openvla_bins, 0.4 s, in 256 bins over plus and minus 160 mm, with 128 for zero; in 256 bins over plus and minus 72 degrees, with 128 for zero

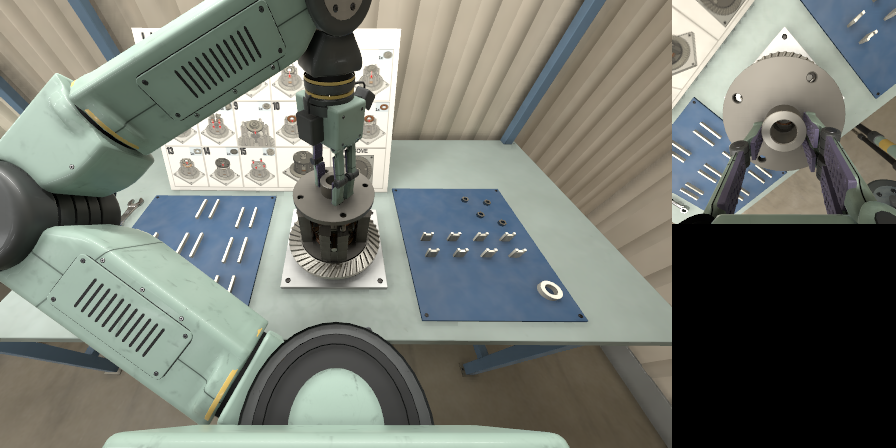R -9 -72 404, 0 64 77, 70 55 -46, 46. Base. Head 0 50. Camera 459, 0 -64 -77

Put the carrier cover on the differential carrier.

128 133 132 128 128 128 63 128 128 128 128 128
